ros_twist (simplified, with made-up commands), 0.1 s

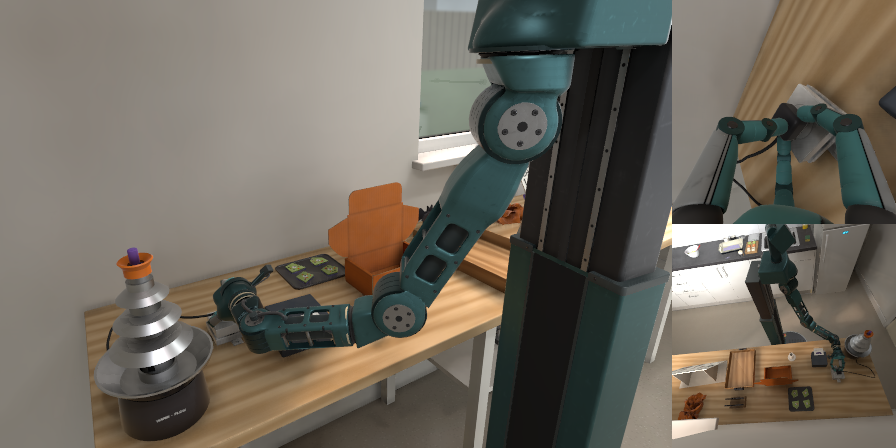R 458 -438 856, 11 -83 -54, -6 54 -84, 21, tips 0 -4 143, 23 13 152, -23 13 152. Base. Camera 548 474 1387, -35 -86 -36, -92 39 -3

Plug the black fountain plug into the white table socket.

twist: {linear: {x: -0.001, y: 0.003, z: -0.039}, angular: {x: 0.00, y: 0.00, z: 0.00}}
gripper: {position: 0.007}
thumb: {thumb_x: 0.000, thumb_y: 0.000, thumb_z: 0.000}
index: {index_x: 0.000, index_y: 0.000, index_z: 0.000}
middle: {middle_x: 0.000, middle_y: 0.000, middle_z: 0.000}
cmd_vel: {linear: {x: 0.000, y: 0.000}, angular: {z: 0.00}}
